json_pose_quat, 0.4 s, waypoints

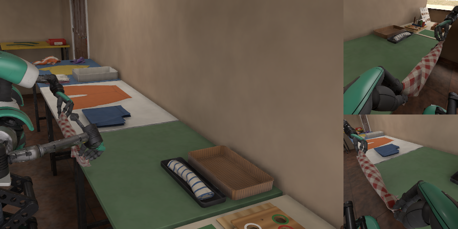R 345 -256 151, -40 50 -77, 80 60 -2, 0, tips 15 39 125, 24 50 126, 4 50 126, -13 47 122, -28 49 110. L 350 203 154, -40 -50 -77, -79 61 1, 0, tips 16 -42 125, 25 -51 126, 5 -46 124, -13 -47 122, -28 -49 109. Base. Camera 68 -1526 768, 44 83 -33, 89 -46 3
{"right": {"position": [0.345, -0.256, 0.151], "rotation": [0.310, -0.421, -0.840, -0.145], "gripper": 0.000, "thumb": [0.015, 0.039, 0.125], "index": [0.024, 0.050, 0.126], "middle": [0.004, 0.050, 0.126], "ring": [-0.013, 0.047, 0.122], "little": [-0.028, 0.049, 0.110]}, "left": {"position": [0.350, 0.203, 0.154], "rotation": [0.306, 0.417, -0.844, 0.143], "gripper": 0.000, "thumb": [0.016, -0.042, 0.125], "index": [0.025, -0.051, 0.126], "middle": [0.005, -0.046, 0.124], "ring": [-0.013, -0.047, 0.122], "little": [-0.028, -0.049, 0.109]}, "base": [0.000, 0.000, 0.000]}

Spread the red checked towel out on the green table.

{"right": {"position": [0.411, -0.257, 0.137], "rotation": [0.214, -0.529, -0.811, -0.129], "thumb": [0.018, 0.066, 0.113], "index": [0.019, 0.034, 0.118], "middle": [0.005, 0.043, 0.122], "ring": [-0.013, 0.048, 0.122]}, "left": {"position": [0.415, 0.202, 0.138], "rotation": [0.216, 0.526, -0.813, 0.127], "thumb": [0.018, -0.070, 0.112], "index": [0.019, -0.034, 0.119], "middle": [0.005, -0.040, 0.121], "ring": [-0.013, -0.048, 0.122], "little": [-0.028, -0.050, 0.109]}}
